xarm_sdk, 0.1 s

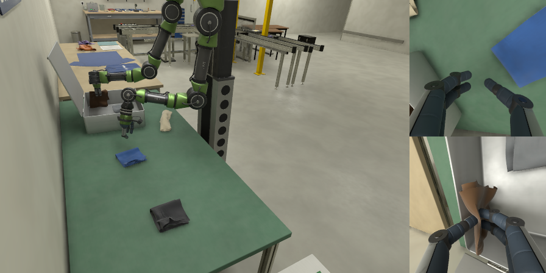R 532 -540 123, -5 -47 -88, 9 88 -47, 0, tips 0 -8 142, 12 9 145, -12 10 145. L 471 76 97, -7 -33 -94, 57 76 -31, 23, tips 0 20 146, 12 -19 147, -12 -19 147. Base. Camera 689 1330 817, -42 -75 -51, -88 47 4
right.set_servo_cartesian([531.8, -539.6, 123.1, -151.9, -0.1, 173.9])
right.set_gripper_position(0)
right.move_thumb(0.0, -7.7, 142.2)
right.move_index(11.5, 8.6, 144.6)
right.move_middle(-11.5, 10.0, 144.9)
left.set_servo_cartesian([471.0, 75.5, 97.3, -161.9, 7.9, 146.0])
left.set_gripper_position(152)
left.move_thumb(0.0, 20.4, 145.6)
left.move_index(11.5, -19.3, 147.0)
left.move_middle(-11.5, -19.2, 146.6)
base.move(0.0, 0.0, 0.0)

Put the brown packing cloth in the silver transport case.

right.set_servo_cartesian([533.9, -525.1, 111.0, -151.9, -0.1, 173.9])
right.move_thumb(0.0, 4.7, 135.5)
right.move_index(11.5, -2.9, 139.6)
right.move_middle(-11.5, -2.0, 139.8)
left.set_servo_cartesian([471.1, 75.6, 97.1, -161.9, 7.9, 146.0])
left.set_gripper_position(150)
left.move_thumb(0.0, 20.3, 145.6)
left.move_middle(-11.5, -19.7, 146.3)
